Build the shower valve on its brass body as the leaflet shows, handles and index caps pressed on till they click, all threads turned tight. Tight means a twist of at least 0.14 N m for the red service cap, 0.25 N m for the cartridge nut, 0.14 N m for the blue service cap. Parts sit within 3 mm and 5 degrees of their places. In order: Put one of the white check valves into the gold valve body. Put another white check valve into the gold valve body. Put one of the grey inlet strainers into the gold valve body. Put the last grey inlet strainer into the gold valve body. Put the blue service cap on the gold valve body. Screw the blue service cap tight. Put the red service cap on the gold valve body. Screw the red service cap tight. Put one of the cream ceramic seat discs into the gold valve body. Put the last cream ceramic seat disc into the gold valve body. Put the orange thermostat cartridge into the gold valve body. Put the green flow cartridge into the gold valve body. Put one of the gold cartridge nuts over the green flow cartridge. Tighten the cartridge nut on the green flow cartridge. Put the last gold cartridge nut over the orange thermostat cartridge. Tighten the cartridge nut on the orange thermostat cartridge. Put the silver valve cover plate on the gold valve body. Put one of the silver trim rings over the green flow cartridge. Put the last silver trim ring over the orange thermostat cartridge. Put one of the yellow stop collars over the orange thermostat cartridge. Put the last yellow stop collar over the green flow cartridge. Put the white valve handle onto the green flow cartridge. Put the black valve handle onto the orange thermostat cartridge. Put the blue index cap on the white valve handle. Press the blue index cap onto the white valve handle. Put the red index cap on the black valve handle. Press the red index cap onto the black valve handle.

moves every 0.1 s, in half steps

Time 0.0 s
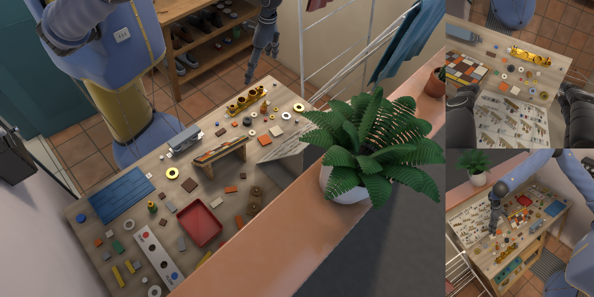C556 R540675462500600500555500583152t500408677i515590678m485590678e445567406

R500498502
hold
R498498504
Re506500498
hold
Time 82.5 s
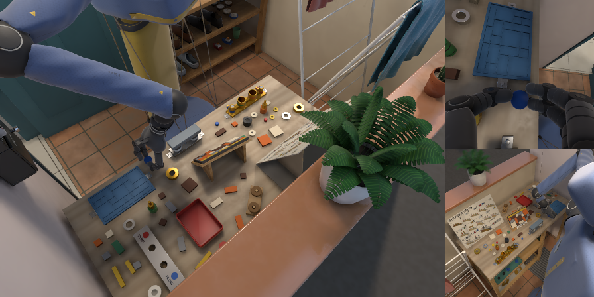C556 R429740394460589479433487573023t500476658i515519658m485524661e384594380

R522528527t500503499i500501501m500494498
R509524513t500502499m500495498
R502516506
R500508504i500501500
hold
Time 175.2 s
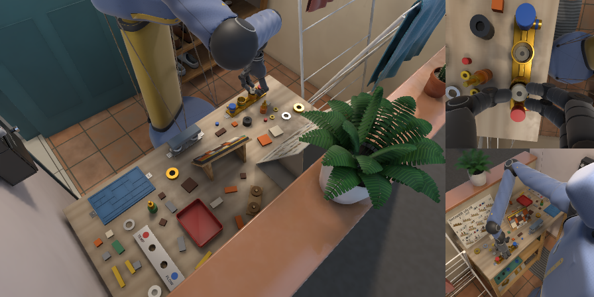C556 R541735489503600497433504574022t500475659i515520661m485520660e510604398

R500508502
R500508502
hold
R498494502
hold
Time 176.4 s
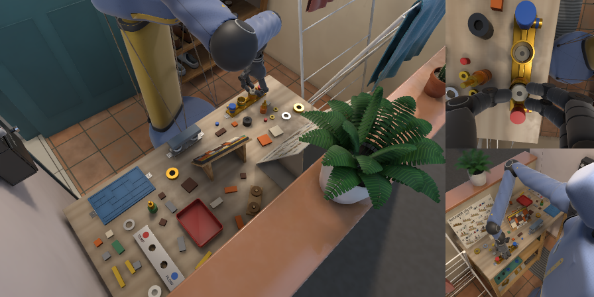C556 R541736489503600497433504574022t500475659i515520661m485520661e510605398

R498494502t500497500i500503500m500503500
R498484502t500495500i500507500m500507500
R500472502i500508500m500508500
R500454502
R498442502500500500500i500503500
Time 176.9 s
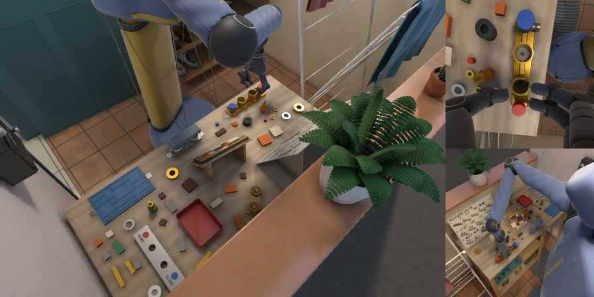C556 R541729489503600497433504574036t500470659i515528661m485528661e509602397

R498448502i500501500
R498466502i500500499
R498482502t500501500
R500490502
hold
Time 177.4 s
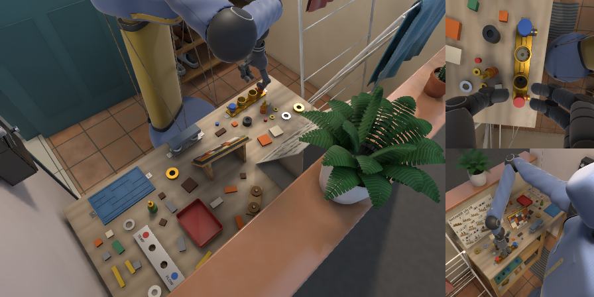C556 R541723489503600497433504574036t500470659i515528660m485529661e508597396

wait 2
Rt500497503i500502503m500502502
Rt500487511i500515513m500515512
Rt500465519i500538519m500538519
Rt500450515i500547515m500547515
Rt500457507i500540506m500540506
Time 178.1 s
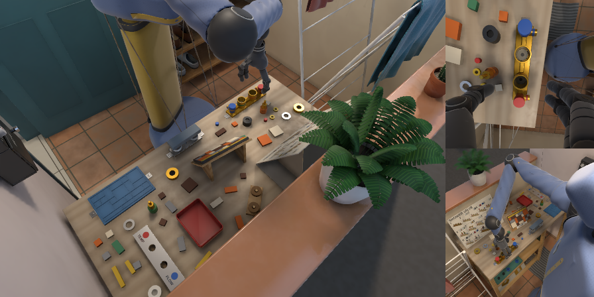C556 R541723489503600497433504574120t500428679i515571680m485571680e508597397

hold
Rt500486498i500514498m500514498
hold
hold
hold
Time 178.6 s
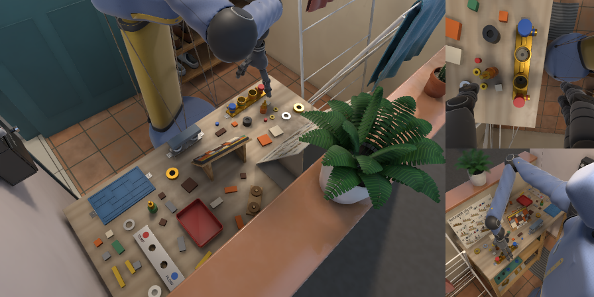C556 R541723489503600497433504574152t500408677i515591678m485590678e508596397

R500496502t500509500i500492500m500491500
R502496498t500512500i500488500m500488500
R504496496502500500500t500510499i500489499m500489499
R506496494t500508499i500490499m500490499e483494491
R505496492t500507500i500489500m500489500
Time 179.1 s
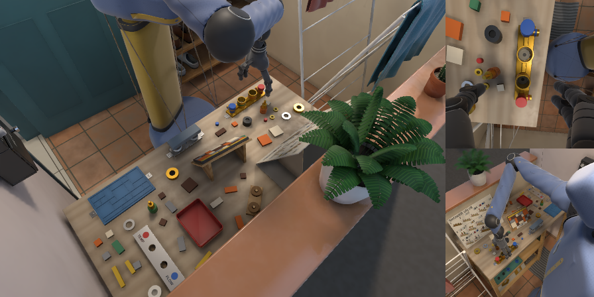C556 R542722487503600498433504574130t500422677i515575678m485574678e507596395

R505494492500500502500t500507500i500488500m500488500
R505494492t500507500i500488500m500487500
R507496492502502502500t500507500i500488500m500488500
R505496490t500507500i500488500m500488500
R505496490t500508499i500488500m500488500
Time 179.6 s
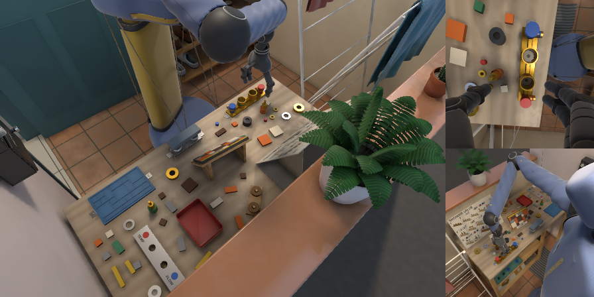C556 R544722484501600499434502575101t500433677i515556678m485556678e504595394

R507494492t500509500i500488500m500488500
R507496492500500500500t500509500i500488500m500488500
R505496492500500502500t500510500i500488500m500488500
R505496492t500510500i500488500m500488500
R507494492502502500500t500510500i500488500m500488500
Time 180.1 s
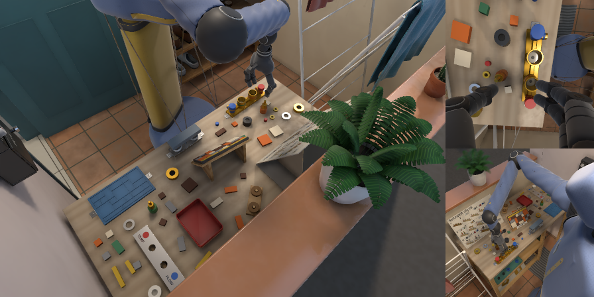C556 R546721481500600500434501575068t500448677i515539678m485538678e502594393

R507494492502502500500t500512500i500488500m500488500
R505496492t500512500i500489500m500489500
R507496492500500502500t500512500i500495500m500495500
R507496492t500512500i500496500m500496500
R507496492t500512500
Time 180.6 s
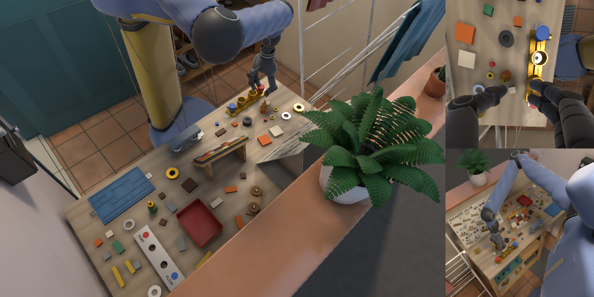C556 R548721478499600501434499575039t500466677i515527678m485526678e500593391

R505496492502500500500t500502499i500497499m500497499
R505496490t500503499i500495499m500496499
R505496490502502500500t500501500i500499500m500499500
R505496492t500506499i500499500m500499500
R505496492500500502500t500507498i500498499m500497499
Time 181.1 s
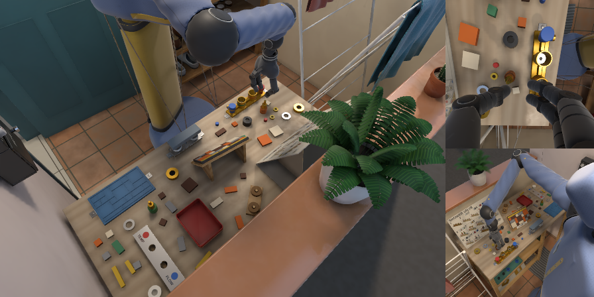C556 R550720475499600502435498576029t500472676i515524678m485524677e497593389

R507496492500500502500t500502501i500502501m500502501
R507498492t500499500i500500501m500501500
R505498490t500498501i500502501m500503501
R505498490502502502500i500501500
R505498492t500500501e494492496
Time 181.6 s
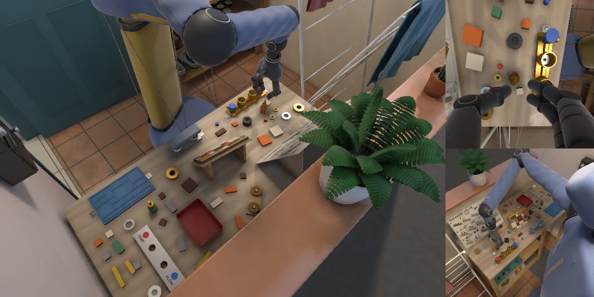C556 R552720472498600504436496576030t500473676i515525678m485525678e495593389

R505498492e496494498
R507498492
R507502492
R506504494
R504504496
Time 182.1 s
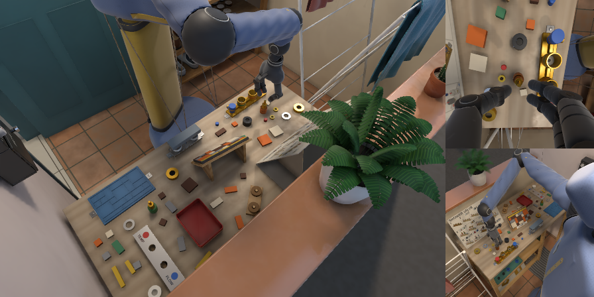C556 R553721469497600504436495576030t500473677i515525678m485525678e495592388

R502504498
R500504500
R500502500
R500500502
R500500502
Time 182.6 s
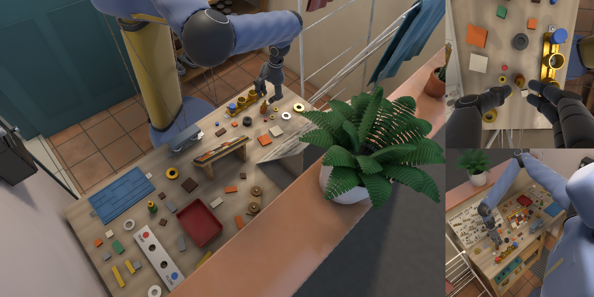C556 R554723469497600504436496576030t500473677i515525678m485525678e495593388

hold
hold
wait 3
R498508504
R498518504
R498528502
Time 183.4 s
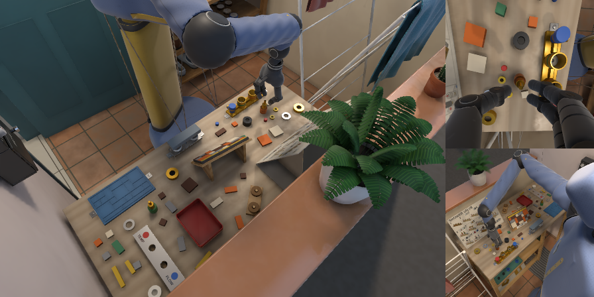C556 R554726469498600504436496576030t500473677i515525678m485525678e495595389

R498532502
R498534502
R500532502t500505500i500496500m500496500
R498528502i500495500m500495500
R496520502t500506500i500495500m500495500
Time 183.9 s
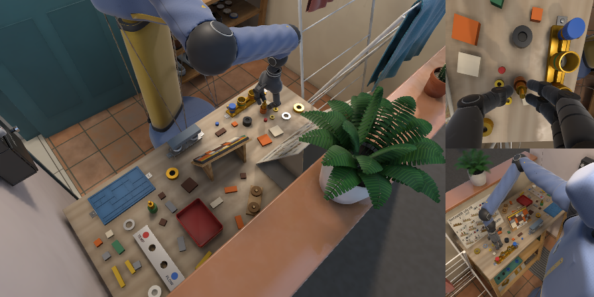C556 R554735469497600504436495576022t500477677i515522678m485522678e496600389

R498510502t500506500i500495500m500495500
R498504502t500505500i500495500m500495500
Rt500506500i500495500m500495500
Rt500503500i500495500m500495500
Ri500499500m500499500
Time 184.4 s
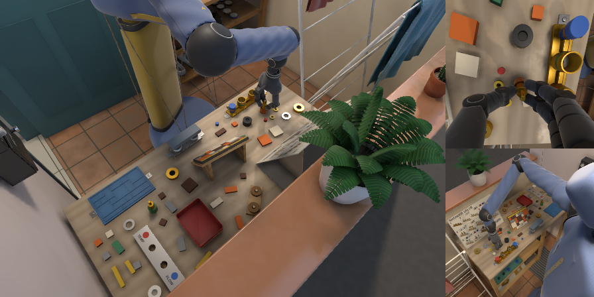C556 R554736469497600504436496576012t500482677i515517679m485516679e496602390

Rt500505497i500496498m500497498
Rt500510496i500493497m500494497
Rt500512494i500491496m500491496
Rt500511495
Ri500491496
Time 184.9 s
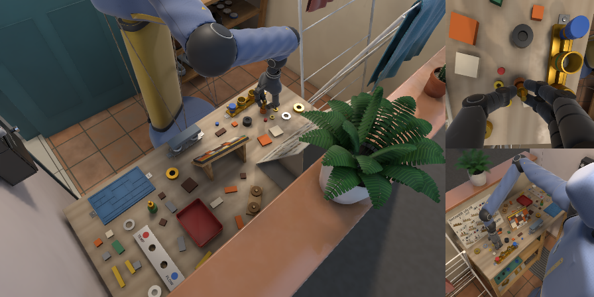C556 R554736469497600504436496576010t500484676i515516678m485516677e496602389

Ri500491497
hold
hold
R498480502e498486498
R498460504
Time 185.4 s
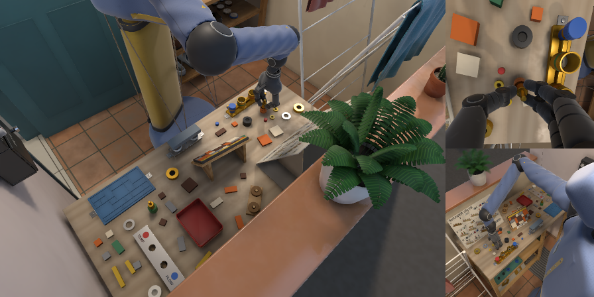C556 R554734469498600504436496576010t500484676i515516678m485516677e496601389

R495434512500498500500
R485418523
R475426544500496502500
R462446563502496504500e519476509
R458474569502496504500e527488514
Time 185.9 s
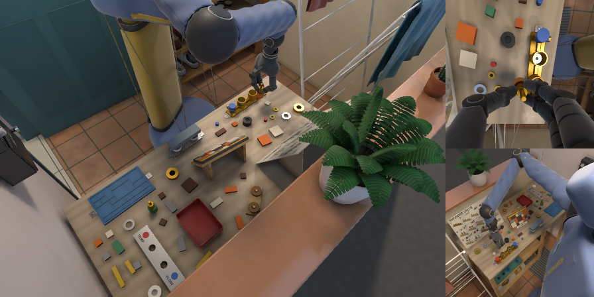C556 R547717479497600504434495575010t500484676i515516678m485516677e497592390

R460494565
R467510550
R476514536
R487514519
R495510508502498502500
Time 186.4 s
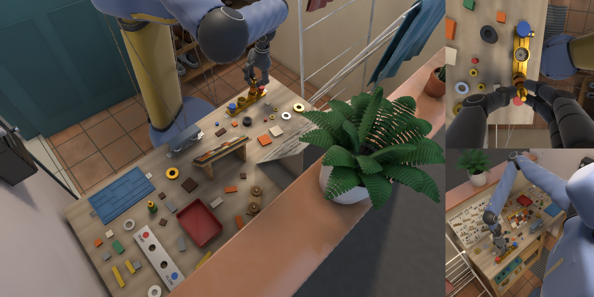C556 R541721488496600505433494574010t500484676i515516678m485516677e503595393

R498506504
hold
hold
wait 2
R498500502498500500500
R500502502
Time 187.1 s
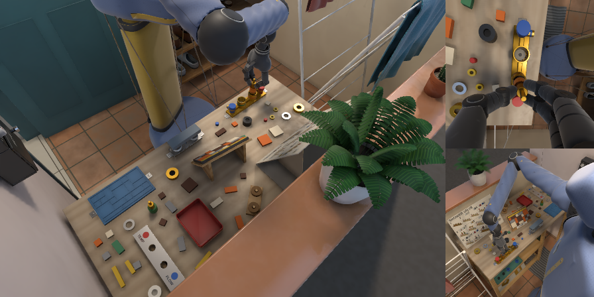C556 R541722488495600505433493574010t500484676i515516678m485516677e503596393

R502504504498500500500
R500504504
R498506502
R498506500
R500508502
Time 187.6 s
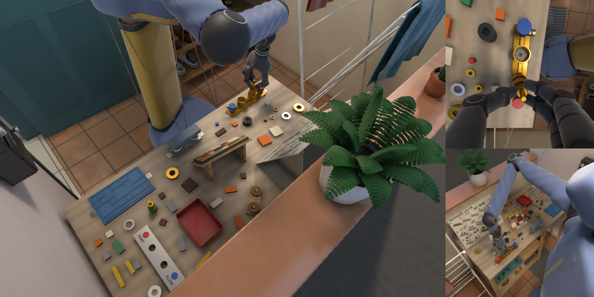C556 R541724488495600504433493574010t500484676i515516678m485516677e504597394

R500508502
R498508502
R498508502
R498510504
R498510504t500510496i500490496
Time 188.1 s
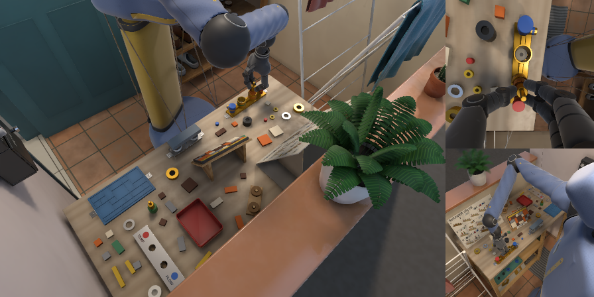C556 R541727488495600504433493574010t500484676i515516678m485516677e505599394

R498508502
R500508502
R500508502
R498508502
R498508502
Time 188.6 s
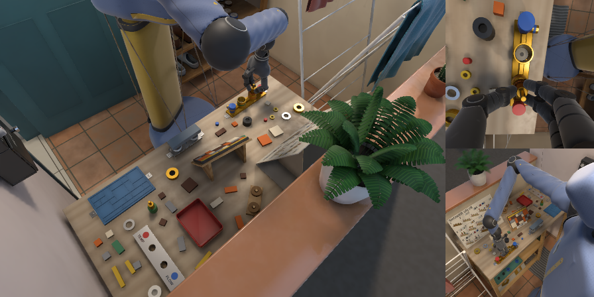C556 R541730488495600505433493574010t500484676i515516678m485516677e505601394

R498508502
hold
R498496502
hold
R500498502
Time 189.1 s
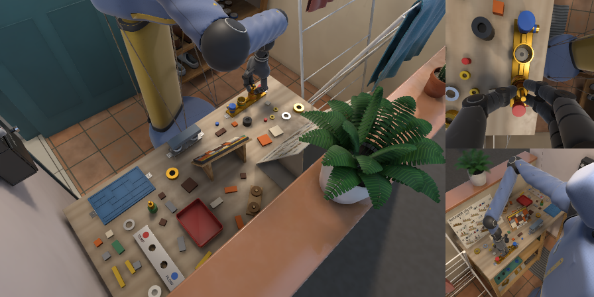C556 R541731488495600505433493574009t500484676i515516678m485515677e504602394

hold
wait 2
Rt500506498i500495498m500496499
R498496504t500501500i500499500m500499500
Rt500499500i500501500m500501500
R500492502t500497500i500502500m500503500
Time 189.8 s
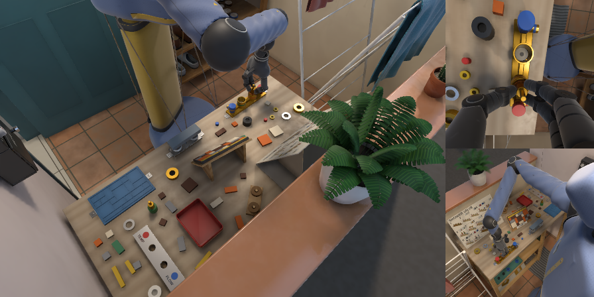C556 R541730488495600504433493574012t500482676i515518678m485517678e505602394

R498474502t500496500i500504500m500504500
R496448498t500501500i500499500m500499500
R485416485t500494500i500506500m500506500
R470396464t500493500
R450408435500502500500m500506500
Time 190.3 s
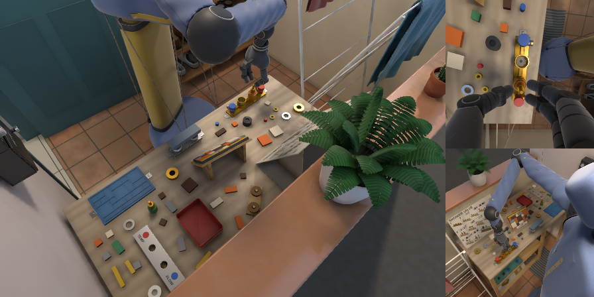C556 R537712482496600504433494574026t500475677i515523678m485523678e497592390

R434436412i500503500e368452440
R425468401m500502500
R423486399
R421498399
R423500399498500500500e336508468
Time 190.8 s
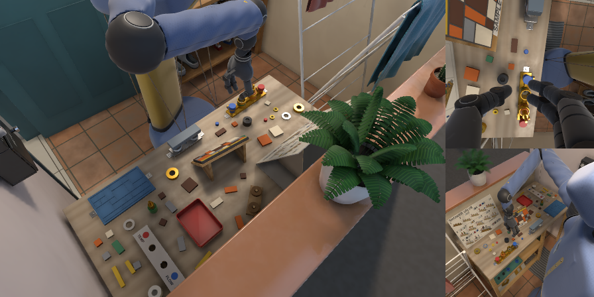C556 R518706455496600505433494574030t500473677i515525678m485525678e458587376

R423502399e334506479
R423500399e337512490
R423500399498502500500e338516500
R423500395e334516509
R421502393
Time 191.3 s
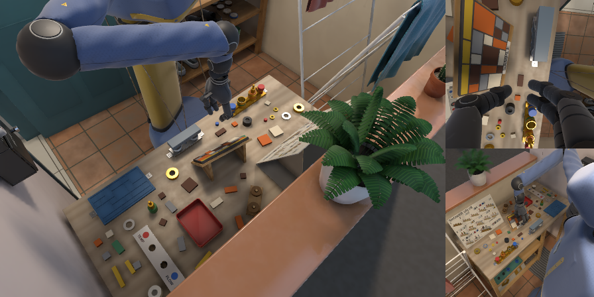C556 R498707426497600505434495575030t500473677i515525678m485525678e414590373

R421502395
R421502395
R423500393
R421500391498502500500
R421500391e395520543
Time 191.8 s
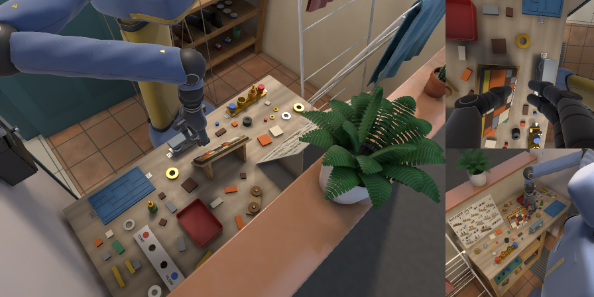C556 R477708397497600505434494575030t500473677i515525678m485525678e379595382

R419502391e408524542
R423502393496500500500e422522539
R423502391e432514536
R423500393e444508532
R423504393496502500500e456508527
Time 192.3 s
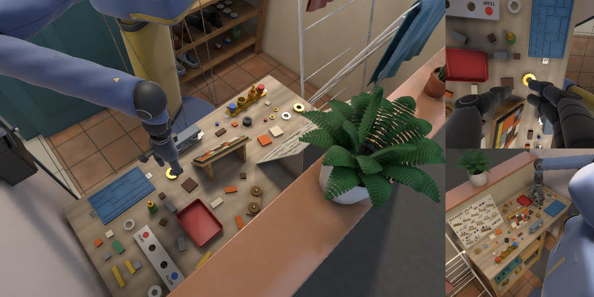C556 R456710368497600504434495575030t500473677i515525678m485525678e358600393

R423508393e465510522
R429520400
R440534416
R460542440496500500500
R480542467e511482491
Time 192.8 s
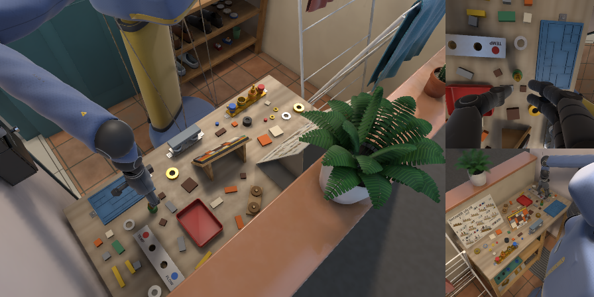C556 R441718346498600504435495576030t500473677i515525678m485525678e353600396

R493534488e515484489
R500524498e513492491
R502512500e510496493
R500504502
hold
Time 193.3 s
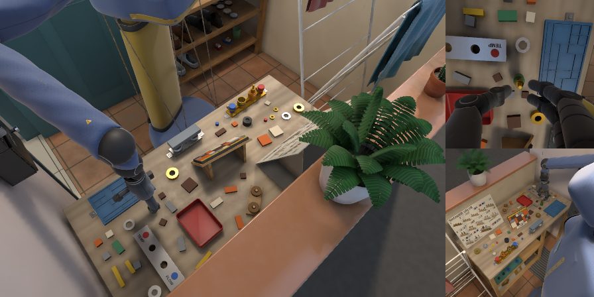C556 R440724345497600503435496576030t500473677i515525678m485525678e355598394

hold
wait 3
R500496504
hold
hold
R502506502
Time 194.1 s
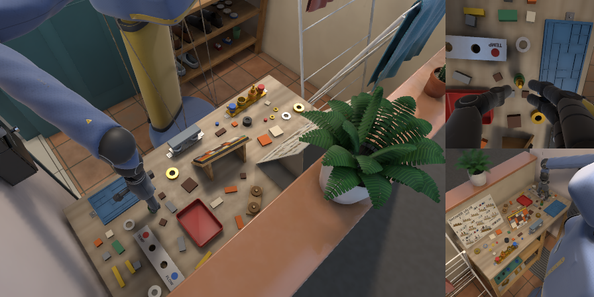C556 R441724345497600503435496576030t500473677i515525678m485525678e355598394

R502516502502500500500
R502526502
R500532502
R498534502
R498530502t500504500i500496500m500496500
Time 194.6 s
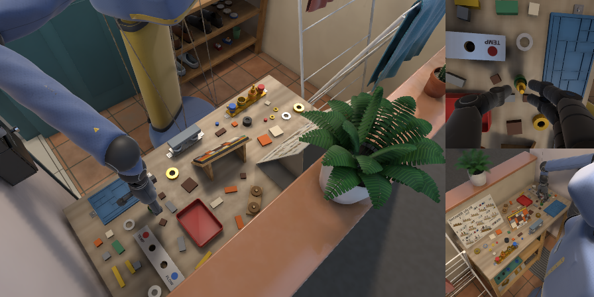C556 R441731345497600504435495576030t500473677i515525678m485525678e359597392

R498524504t500505500i500495500
R500518504t500505500i500495500m500496500
R500510502t500505500i500495500m500496500
R498504502t500505500i500495500m500496500
Rt500505500i500495500m500496500
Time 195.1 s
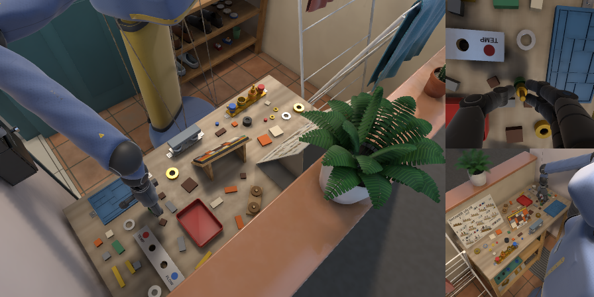C556 R441737345497600504435495576016t500481677i515519678m485520678e361597391

Rt500505500i500495500m500496500
Rt500499500i500500499m500496500
Ri500500499m500496500
Rm500495500
Rt500502499m500501500
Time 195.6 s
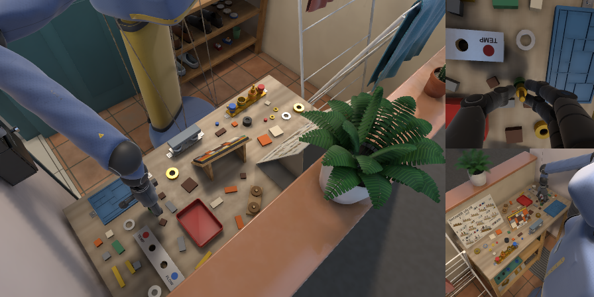C556 R441737345497600504435495576014t500480677i515518678m485515678e361597391

Rt500506498i500496499m500499499
Rt500509497i500495498m500497498
Ri500494498m500495498
Ri500494498m500494498
R500492504t500507497
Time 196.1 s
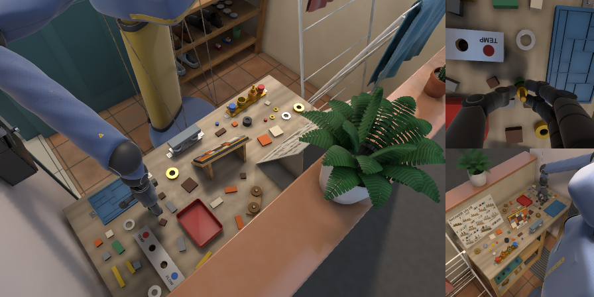C556 R441737345497600504435495576011t500483676i515518678m485515677e361597391

R500474504i500493498e490506507
R502450506e483508511
R511418519t500508497e475504516
R525396539t500509497i500492498m500494498e479498513
R542406567t500510496i500491497m500493497e492498505
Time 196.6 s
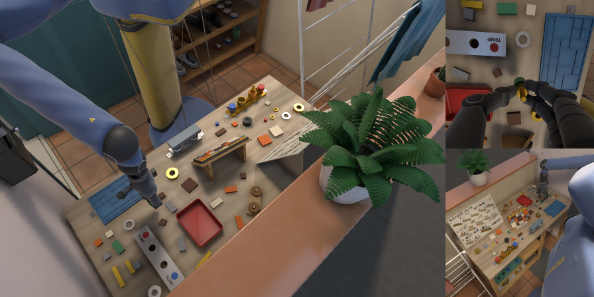C556 R443721349498600503435496576010t500483676i515517678m485514677e355598395

R560430588e510496493
R569460604502498502500t500510496e525500484
R573480608e537498478
R575494611e550496471
R573498612e560490466
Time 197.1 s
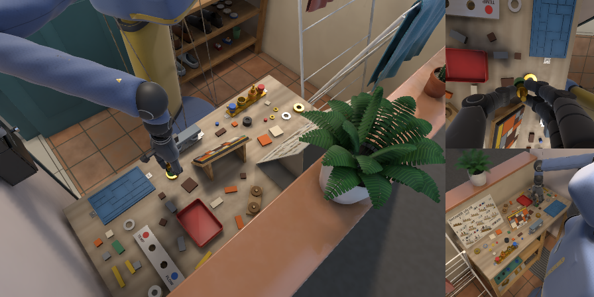C556 R461712374497600503435496576009t500484676i515517678m485514677e360598391

R573498614e566492466
R573498614504500502500e574492463
R573496614
R573496614502498500500
R573498614502498500500
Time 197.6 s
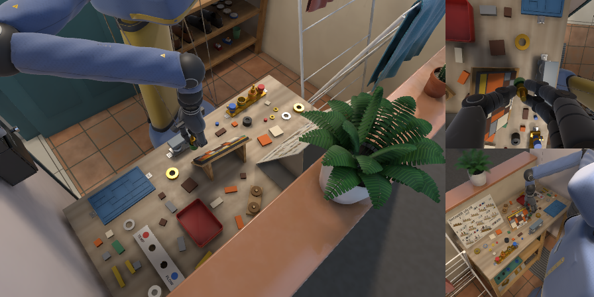C556 R480712403497600503434495575009t500484676i515517678m485514677e382595381

R573498614
R573498612
R571498612i500490496e631490474
R571496612e639486479
R573496612502498500500e645488487
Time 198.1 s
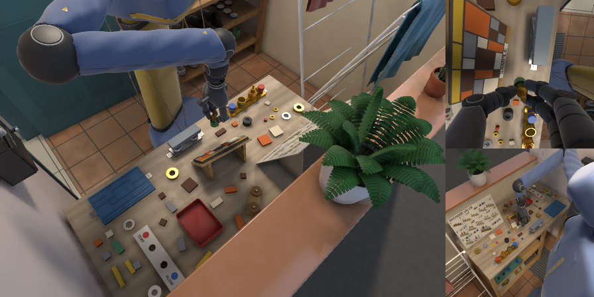C556 R499712432496600504434495575009t500483676i515517678m485514677e417592373

R573498612
R573498610
R571498612e651502514
R569502610502500500500e648502523
R565508600e634508529
